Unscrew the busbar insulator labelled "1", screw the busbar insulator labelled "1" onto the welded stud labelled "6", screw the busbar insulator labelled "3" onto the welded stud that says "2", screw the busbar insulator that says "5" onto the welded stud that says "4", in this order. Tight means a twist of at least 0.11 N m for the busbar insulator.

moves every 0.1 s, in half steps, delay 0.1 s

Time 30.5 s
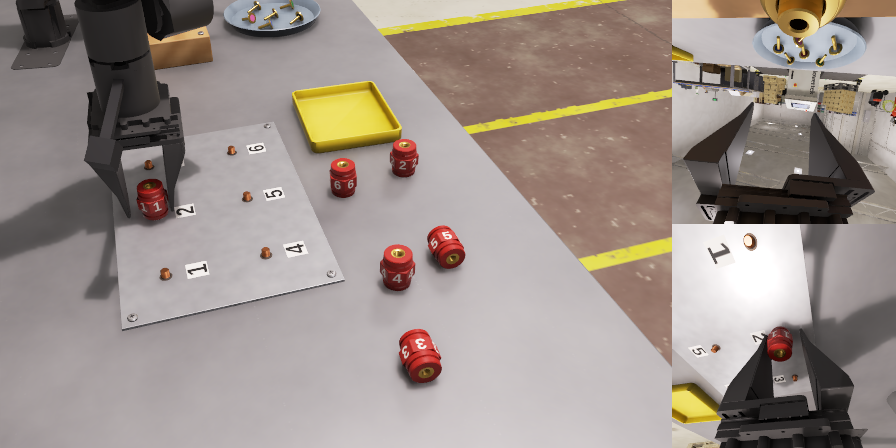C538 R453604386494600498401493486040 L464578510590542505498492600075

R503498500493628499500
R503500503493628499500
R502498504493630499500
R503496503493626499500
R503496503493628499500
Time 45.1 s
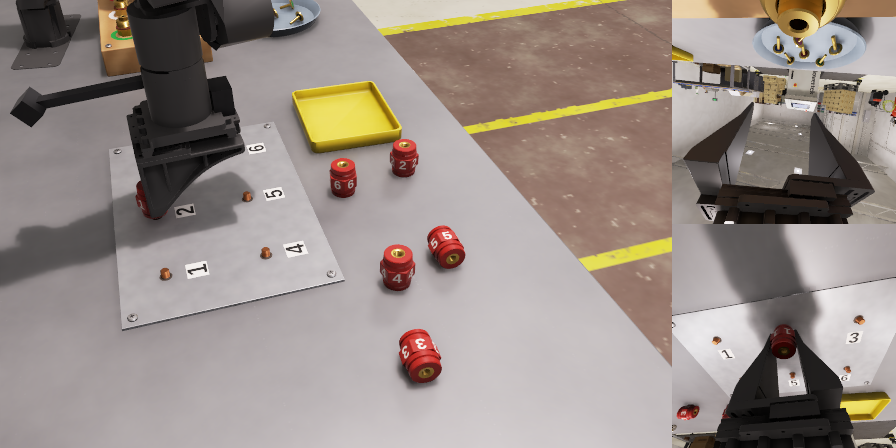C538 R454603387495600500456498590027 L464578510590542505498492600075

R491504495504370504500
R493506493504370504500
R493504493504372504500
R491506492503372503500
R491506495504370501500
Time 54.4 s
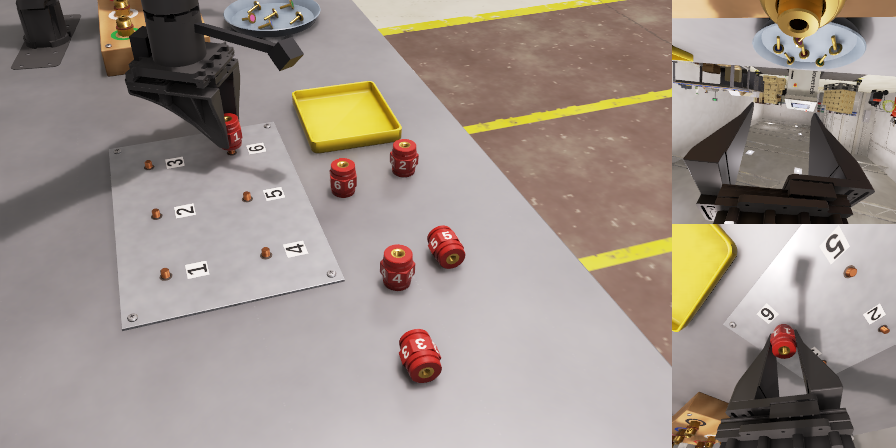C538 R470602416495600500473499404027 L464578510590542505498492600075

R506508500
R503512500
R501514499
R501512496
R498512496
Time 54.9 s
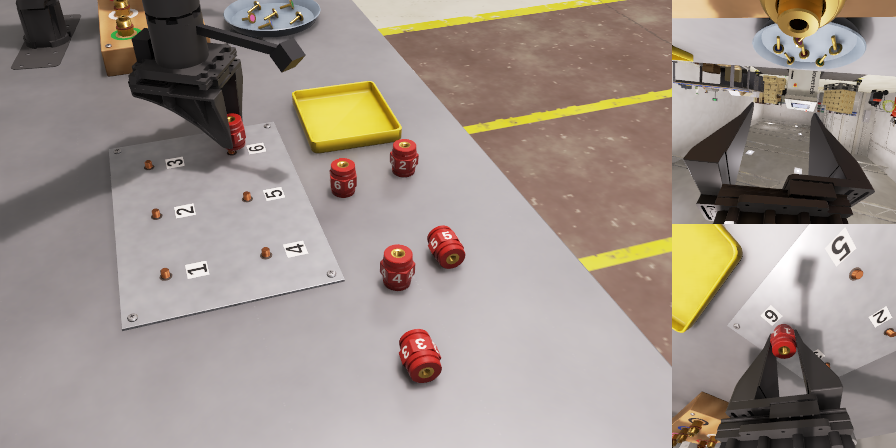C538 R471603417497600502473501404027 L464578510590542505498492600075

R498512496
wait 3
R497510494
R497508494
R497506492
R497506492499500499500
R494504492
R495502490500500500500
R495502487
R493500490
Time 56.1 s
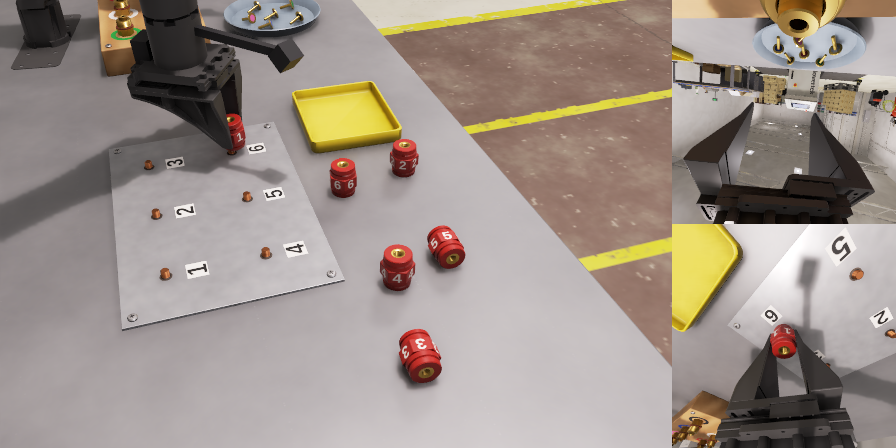C538 R471603416498600503473503404027 L464578510590542505498492600075

R493500490
hold
R495500490
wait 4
R494498492
R491498492
hold
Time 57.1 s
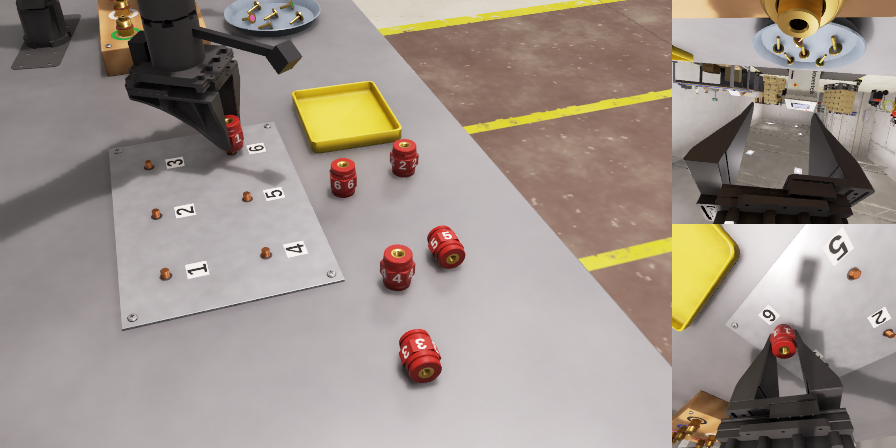C538 R470603416498600503473502404027 L464578510590542505498492600075

R494498492
hold
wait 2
R500498497494534503500
R506498503489568506500
R509498502489598506500
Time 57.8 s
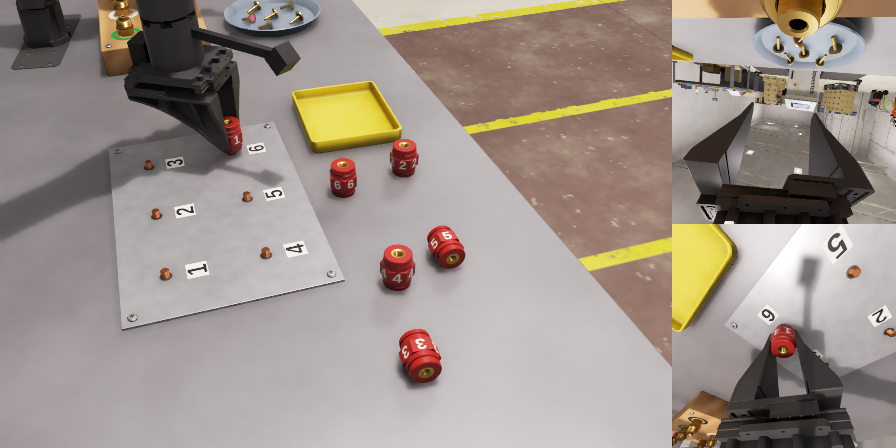C538 R470603416497600503467502406027 L464578510590542505498492600075

R509498502492612503500
R507498504494616500500
R509498502494618497500
R509498502494618497500
R507498504496618499500
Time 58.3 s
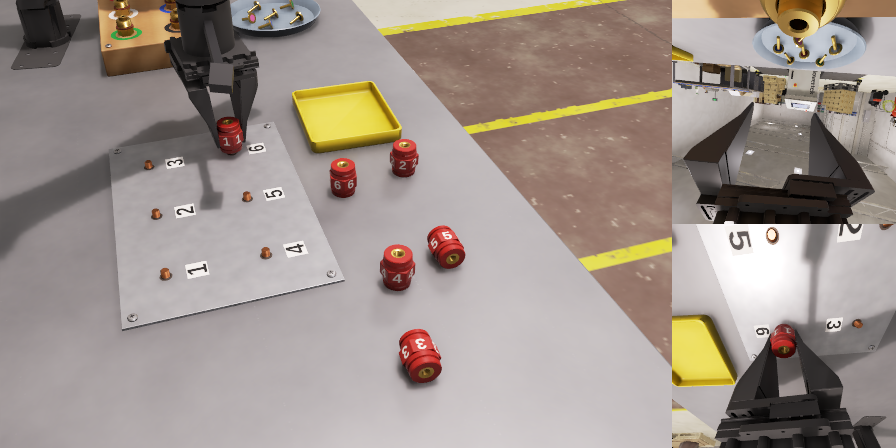C538 R470603416494600499405494470027 L464578510590542505498492600075

R507498504496618499500
R506500503496618499500
R506500503496618499500
R504500504496618499500
R504496504497618500500
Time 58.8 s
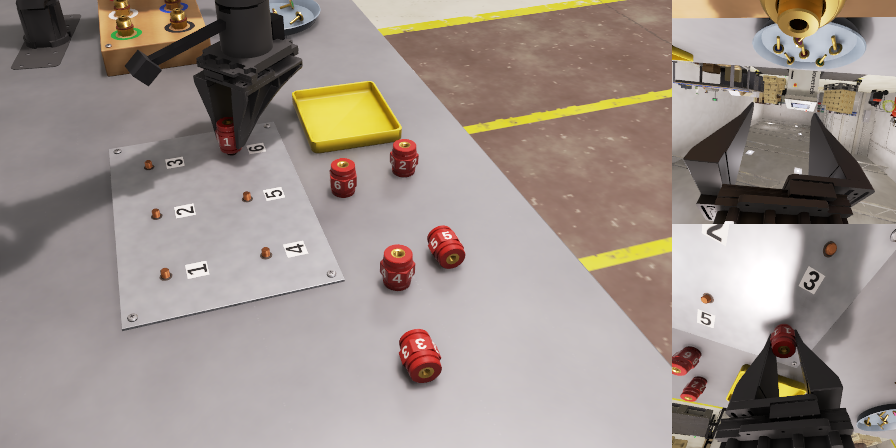C538 R470602416495600500424496565027 L464578510590542505498492600075

R503492506499618499500
R503492506500620497500
R504492504500620497500
R506492505499618499500
R505492507499618499500
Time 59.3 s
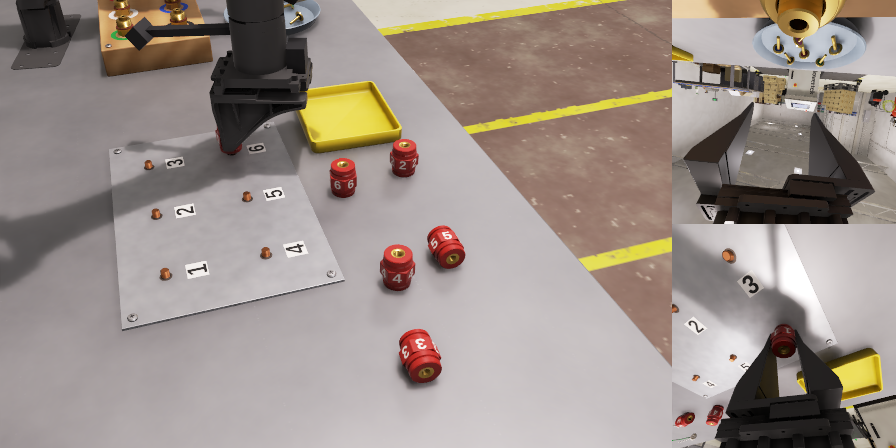C538 R470602416495600501515500599027 L464578510590542505498492600075

R505492507499620499500
R505494507499618499500
R505494507500608497500
R506492505500592497500
R507492507500560497500
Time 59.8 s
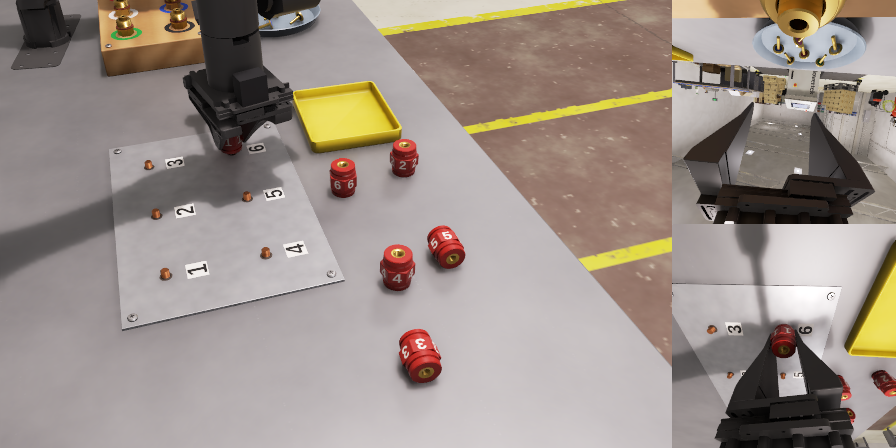C538 R469603416494600501590505543027 L464578510590542505498492600075

R507492507503526497500
hold
hold
R500500500500500500500
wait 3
R500500500500500500516
hold
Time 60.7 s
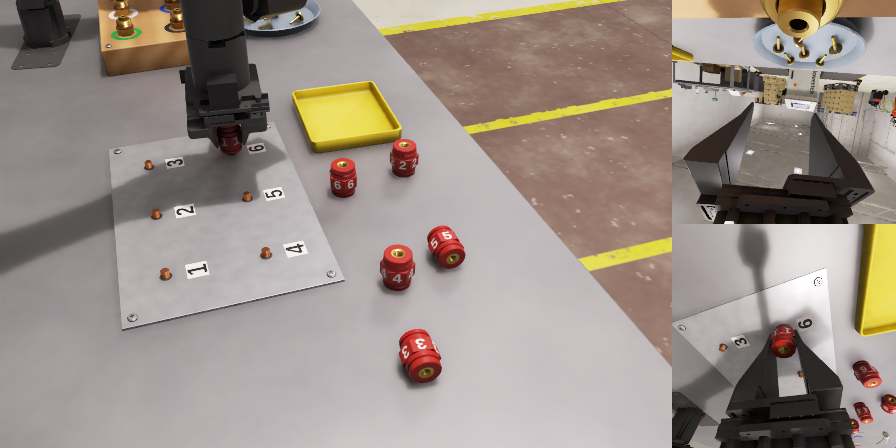C538 R469603416494600500598506519027 L464578510590542505498492600075

hold
hold
R503500503503490497500
R507500504504456496500
R509500502503420497500
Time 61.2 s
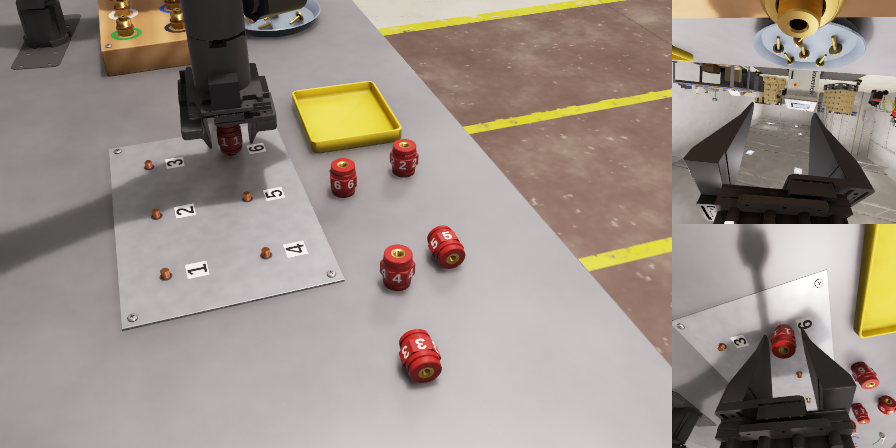C538 R470603416495600501597505524043 L464578510590542505498492600075

R509498502503392500500
R506500500503380500500
R503500497504374501500
R503502497504372501500
R500502500504370501500
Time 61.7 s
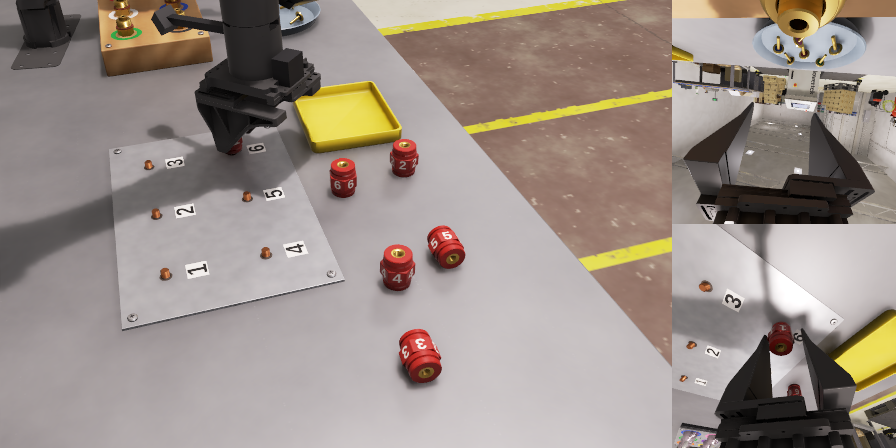C538 R470602416495600500536502593043 L464578510590542505498492600075

R499504501504370501500
R500504500504372501500
R503504500503372500500
R501504499503372500500
R503502500504372501500
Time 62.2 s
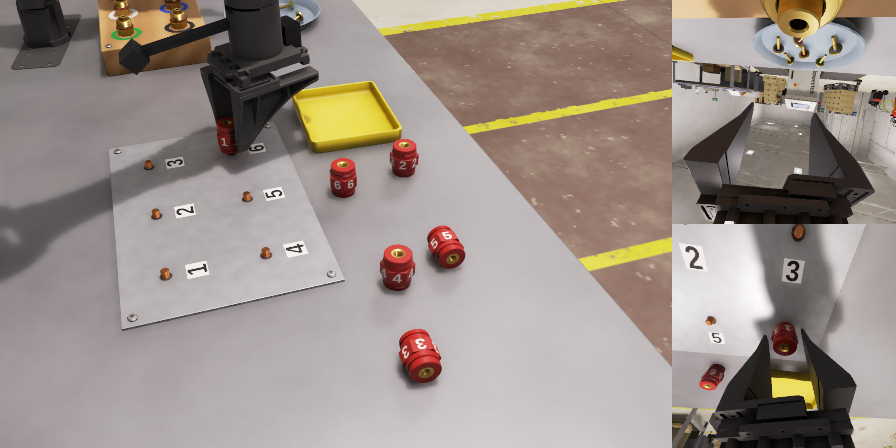C538 R470602416496600499433498574043 L464578510590542505498492600075

R501498501506370500500
R500496500504370498500
R499494501504372498500
R502494504507372498500
R502494504507372498500
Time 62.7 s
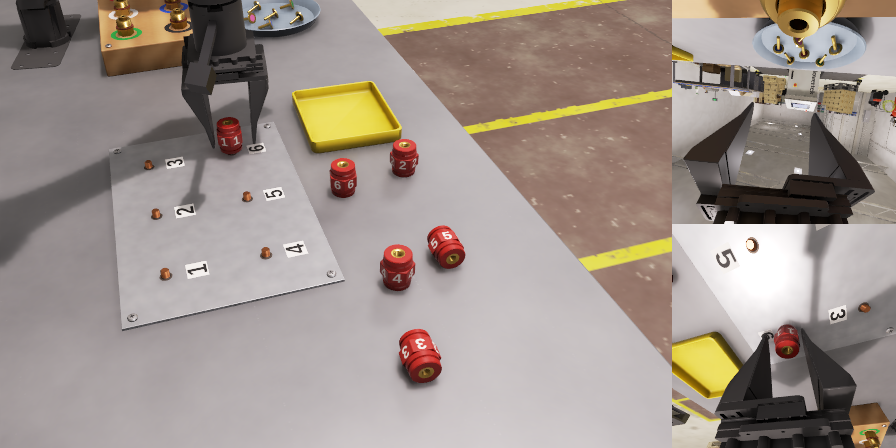C538 R471603416496600499404496473043 L464578510590542505498492600075

R500494503506376500500
R497496503506388500500
R496498502504410498500
R496496502503450500500
R497496503501480499480
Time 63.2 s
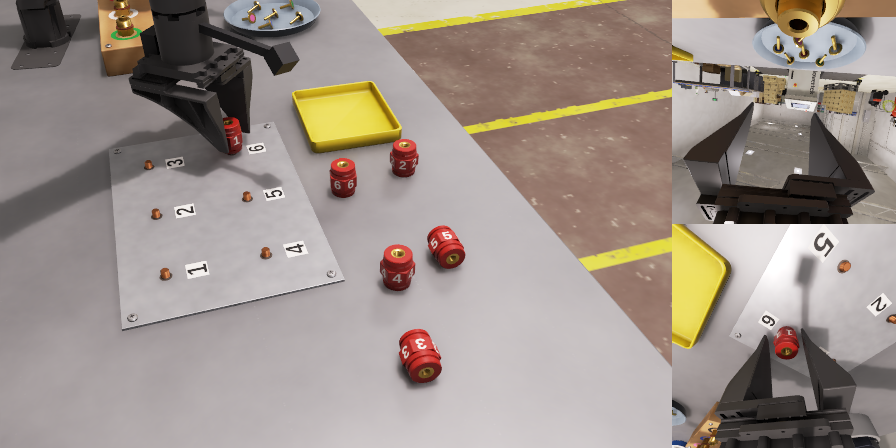C538 R471603416497600499462498407043 L464578510590542505498492600075

R497496503501496499500
hold
hold
R503494506504500498495
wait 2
R500500508503536500500
R499504510500574503500
R500504508497606503500
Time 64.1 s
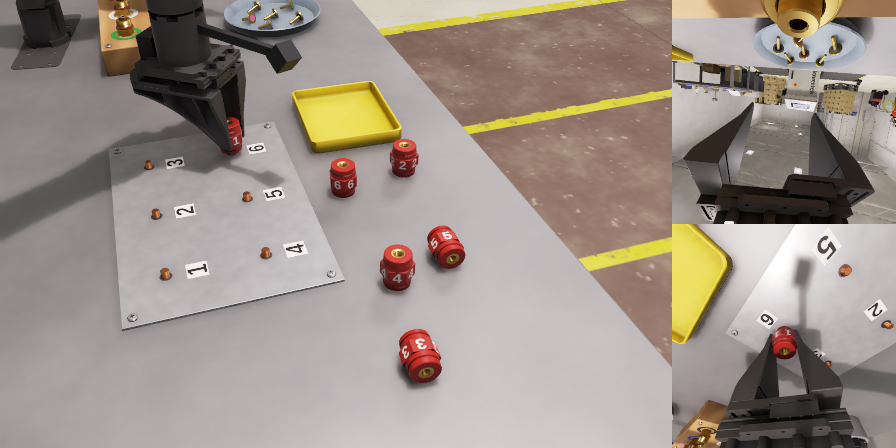C538 R471603416496600499459497409027 L464578510590542505498492600075

R502504507499620501500
R502504510499626501500
R503504511499628501500
R502504513497630500500
R503504514499628499500
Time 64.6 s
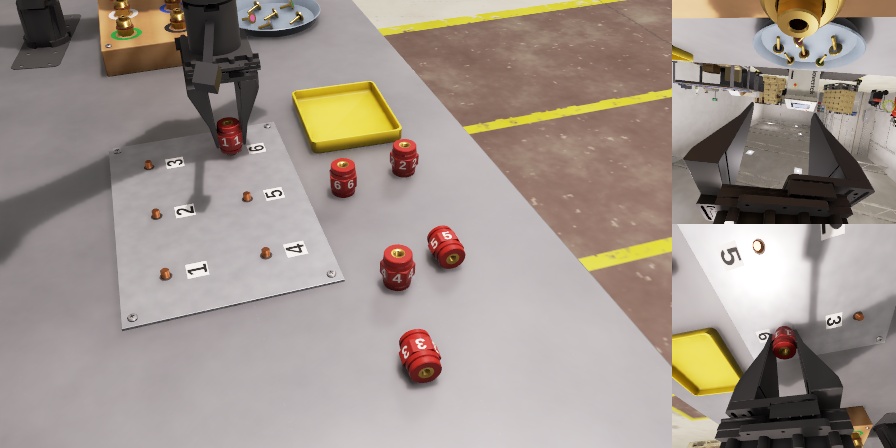C538 R470602415494600498401494486027 L464578510590542505498492600075

R505504515499628499500
R506504514499628499500
R506502514499628499500
R506498511500628497500
R508498512501628496500
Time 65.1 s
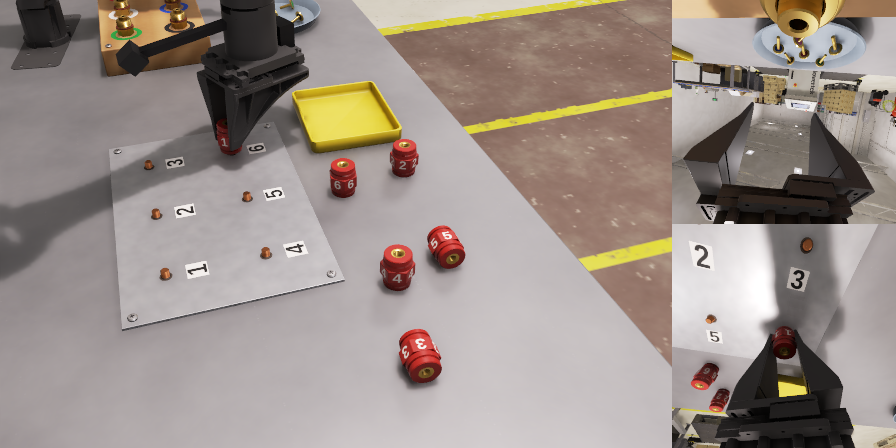C538 R469602415493600499443497582027 L464578510590542505498492600075

R509496511500630494500
R510496509498628496500
R510498509498628496500
R510498507497630497500
R510500504497630497500
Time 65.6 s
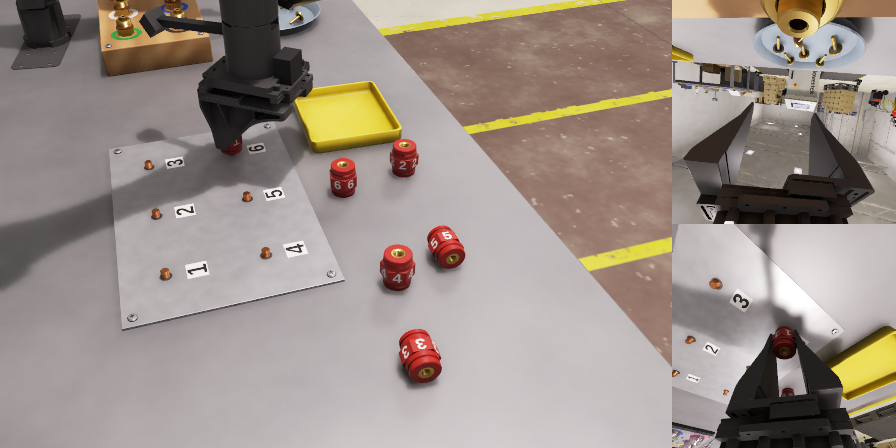C538 R469602416494600501546502589027 L464578510590542505498492600075

R509500502497618497500
R509500502497598497500
R507498501499562499500
R506498500500528497516
hold
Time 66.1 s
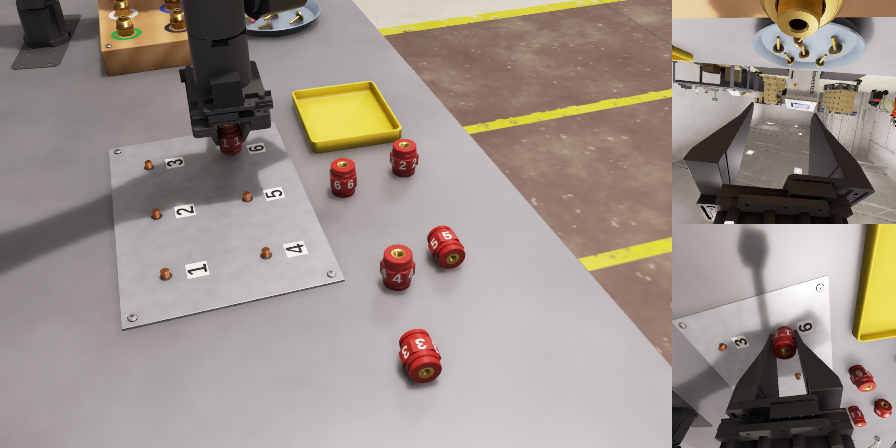C538 R469602417494600502598505521027 L464578510590542505498492600075

hold
hold
R503496500501496499500
R504498498503464500500
R507502498504428498500
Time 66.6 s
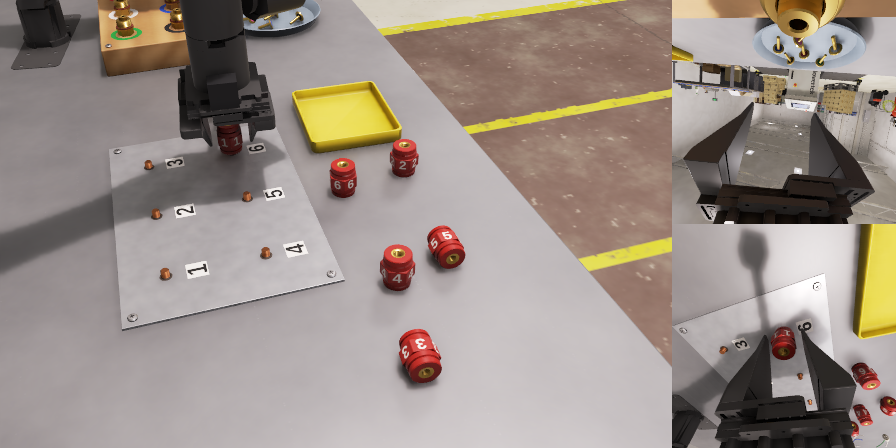C538 R469603417495600502597505522043 L464578510590542505498492600075

R508504500504398498500
R506504500506382500500
R504502498506372500500
R501502499507372498500
R500502500507372498500
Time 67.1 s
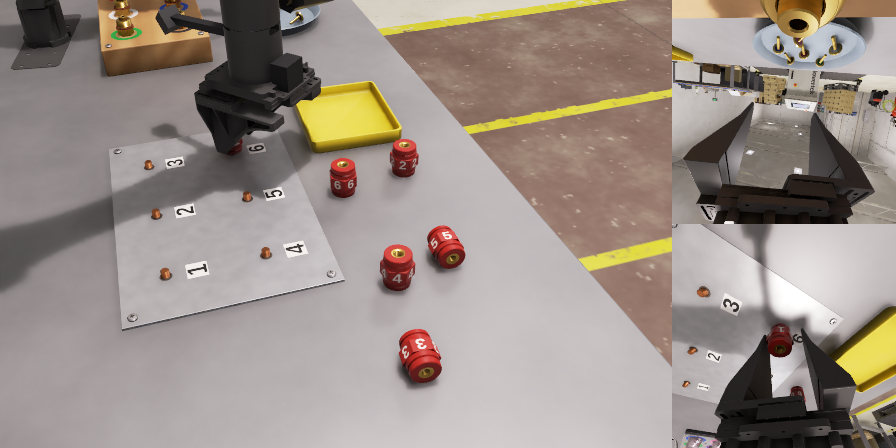C538 R470602417494600502540501592043 L464578510590542505498492600075

R499504501506370500500
R500504503506372500500
R499506501506372500500
R500504500507372498500
R501502501507370498500
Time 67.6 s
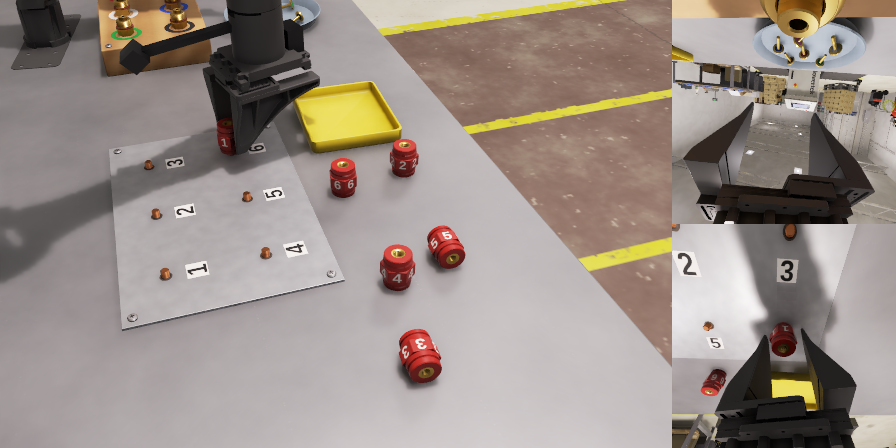C538 R470603416494600501436495577043 L464578510590542505498492600075

R503498503506372497500
R500496503507374495500
R499494501507372495500
R500492500508372497500
R501494501508372497500
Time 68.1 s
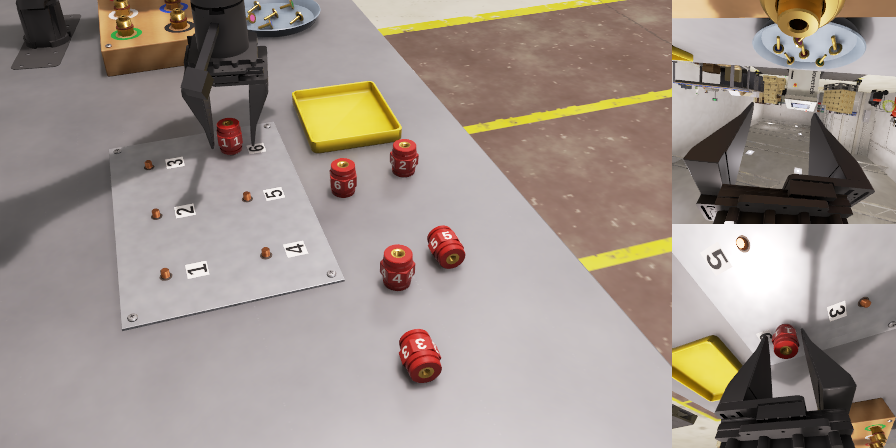C538 R471603416495600501403495478043 L464578510590542505498492600075

R500496503508374497500
R499496504507384495500
R497496503506402497500
R497496500504438498500
R497496500501474499480
